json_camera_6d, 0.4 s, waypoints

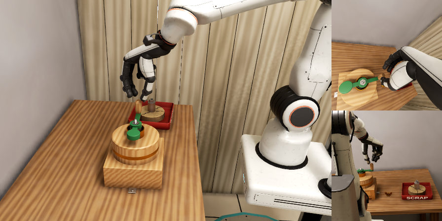R -90 -54 925, -8 91 41, -75 -33 58, 31, tips 22 42 176, 33 94 178, 9 95 177, -14 58 93, -30 55 84. Base. Camera 641, 4 -88 -47
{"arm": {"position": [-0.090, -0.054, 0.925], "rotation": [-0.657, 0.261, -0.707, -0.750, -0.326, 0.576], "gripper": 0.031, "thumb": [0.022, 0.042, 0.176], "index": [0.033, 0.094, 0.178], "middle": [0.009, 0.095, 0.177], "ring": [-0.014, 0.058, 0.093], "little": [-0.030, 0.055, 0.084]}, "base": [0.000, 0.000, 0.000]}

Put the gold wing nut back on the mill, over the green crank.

{"arm": {"position": [-0.059, -0.046, 0.991], "rotation": [-0.475, 0.342, -0.811, -0.876, -0.274, 0.397], "gripper": 0.036, "thumb": [0.021, 0.038, 0.176], "index": [0.033, 0.095, 0.178], "middle": [0.009, 0.096, 0.178], "ring": [-0.014, 0.058, 0.094], "little": [-0.030, 0.055, 0.085]}, "base": [0.000, 0.000, 0.000]}
